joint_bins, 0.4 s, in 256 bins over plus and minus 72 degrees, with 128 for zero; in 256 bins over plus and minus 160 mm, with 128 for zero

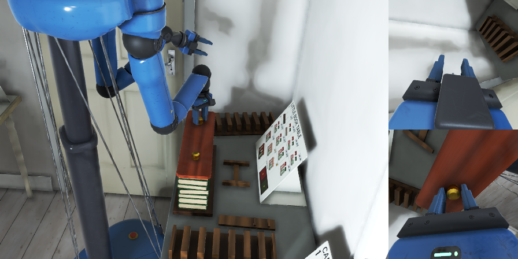R joints -39 11 94 0 -106 -66, 409 50 232, -1 0 -100, -96 -26 0, 38. L joints 4 -9 140 4 -65 -94, 526 235 475, 91 0 -42, -42 2 -91, 43. Torso joints 831. Base. Camera -271 -1291 1209, 36 74 -57, 90 -43 2

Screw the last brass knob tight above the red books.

128 128 128 128 129 44 104 128 128 128 128 128 128 117 128 128 128 128
